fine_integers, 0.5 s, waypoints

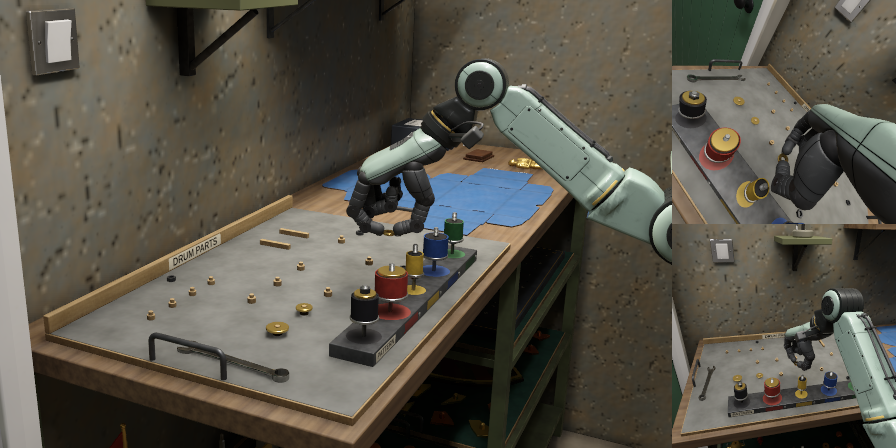R 471 165 113, 1 0 -100, 87 49 1, 4, tips 22 38 129, 25 69 130, 8 53 77, -13 51 68. Base. Camera -164 1154 514, 57 -76 -31, -80 -60 1
47131,16540,11332,15859,26996,151,389,2215,3845,12873,2472,6949,13023,814,5339,7666,-1341,5084,6776,0,0,0

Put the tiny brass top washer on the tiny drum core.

43272,15064,10796,15659,27182,3,0,2254,4361,12646,2547,6497,12809,811,5341,7657,-1339,5088,6768,14,0,3
